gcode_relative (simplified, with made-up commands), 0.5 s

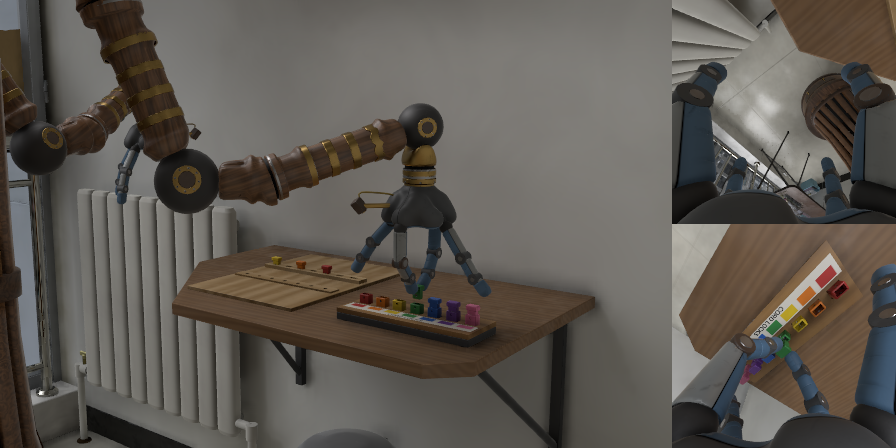R 384 -713 81, 0 0 -100, 98 -18 0, 12, tips 0 -16 179, 137 0 164, 0 15 179, -135 0 166. L 591 84 175, 0 0 -100, 0 -100 0, 195, tips 0 110 179, 110 0 179, 0 -110 179, -110 0 179. Camera -939 -1261 432, 87 47 -17, 48 -88 0

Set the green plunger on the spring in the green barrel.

T1 G91 G1 X-0.1 Y0.1 Z-10.8 A-0.2 B0.5 C0.0 S0.0
T1 M100 (thumb) 0.0 1.0 0.5
T1 M100 (ring) 0.3 0.0 1.2
T2 G91 G1 X0.0 Y0.1 Z0.0
